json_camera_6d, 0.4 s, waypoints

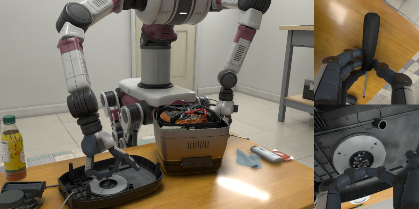R -142 217 889, 30 94 17, 86 -34 38, 0, tips 0 -9 129, 23 82 143, 0 4 131, -23 83 143. L 286 120 1277, 0 97 26, 60 -21 77, 15, tips 0 18 144, 23 -16 146, 0 -15 145, -23 -6 146. Camera 477, 1 -97 -26
{"right": {"position": [-0.142, 0.217, 0.889], "rotation": [-0.414, -0.029, 0.910, 0.859, -0.342, 0.381], "gripper": 0.000, "thumb": [0.000, -0.009, 0.129], "index": [0.023, 0.082, 0.143], "middle": [0.000, 0.004, 0.131], "ring": [-0.023, 0.083, 0.143]}, "left": {"position": [0.286, 0.120, 1.277], "rotation": [-0.800, -0.159, 0.578, 0.599, -0.208, 0.773], "gripper": 0.015, "thumb": [0.000, 0.018, 0.144], "index": [0.023, -0.016, 0.146], "middle": [0.000, -0.015, 0.145], "ring": [-0.023, -0.006, 0.146]}}

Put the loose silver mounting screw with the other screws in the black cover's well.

{"right": {"position": [-0.142, 0.232, 0.893], "rotation": [-0.414, -0.027, 0.910, 0.860, -0.340, 0.381], "gripper": 0.000, "thumb": [0.000, -0.007, 0.127], "index": [0.023, 0.082, 0.143], "middle": [0.000, -0.002, 0.127], "ring": [-0.023, 0.083, 0.143]}, "left": {"position": [0.285, 0.136, 1.280], "rotation": [-0.800, -0.158, 0.579, 0.600, -0.206, 0.773], "gripper": 0.000, "thumb": [0.000, 0.001, 0.136], "index": [0.023, -0.004, 0.141], "middle": [0.000, -0.005, 0.142], "ring": [-0.023, 0.001, 0.143]}}
